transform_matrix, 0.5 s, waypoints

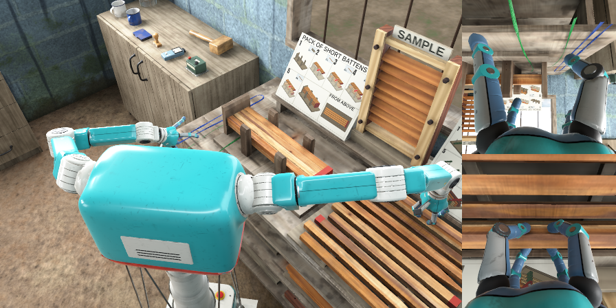R 242 -808 907, 6 -5 -100, 100 4 6, 41, tips 0 -27 122, 27 0 123, 0 27 122, -27 0 122. L 496 94 933, 56 -53 -64, 16 82 -54, 100, tips 0 57 123, 90 0 114, 0 -57 123, -90 0 114. Base. Camera -686 -356 2093, 69 16 -71, 16 -98 -6
right matrix: -0.033 0.998 0.058 0.242 0.998 0.036 -0.047 -0.808 -0.049 0.057 -0.997 0.907; gripper: 0.041; thumb: 0.000 -0.027 0.122; index: 0.027 0.000 0.123; middle: 0.000 0.027 0.122; ring: -0.027 0.000 0.122
left matrix: -0.813 0.163 0.559 0.496 -0.199 0.824 -0.530 0.094 -0.547 -0.543 -0.637 0.933; gripper: 0.100; thumb: 0.000 0.057 0.123; index: 0.090 0.000 0.114; middle: 0.000 -0.057 0.123; ring: -0.090 0.000 0.114
base: 0.000 0.000 0.000

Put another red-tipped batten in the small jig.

right matrix: -0.033 0.999 -0.002 0.200 0.999 0.033 0.000 -0.699 0.000 -0.002 -1.000 0.955; gripper: 0.026; thumb: 0.000 -0.016 0.118; index: 0.010 0.000 0.116; middle: 0.000 0.010 0.116; ring: -0.012 0.000 0.117
left matrix: -0.813 0.163 0.559 0.496 -0.200 0.824 -0.531 0.094 -0.547 -0.543 -0.637 0.933; thumb: 0.000 0.056 0.123; index: 0.094 0.000 0.110; middle: 0.000 -0.056 0.123; ring: -0.093 0.000 0.111
